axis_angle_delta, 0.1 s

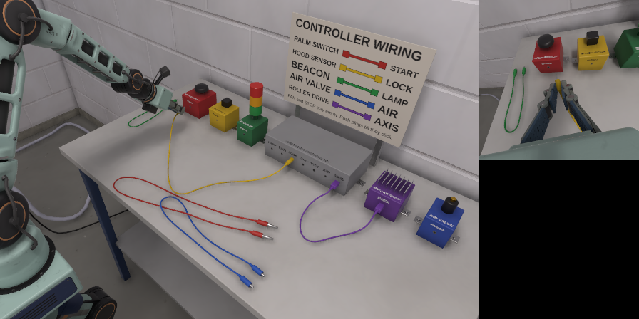R 659 217 99, 68 17 -71, 24 -97 0, 12. Base. Camera 21 -629 755, 57 50 -65, 66 -75 0

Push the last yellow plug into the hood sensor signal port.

position: -0.1 -5.5 0.7; rotation: 0.00 0.00 -1.00 6.5; gripper: 0.0
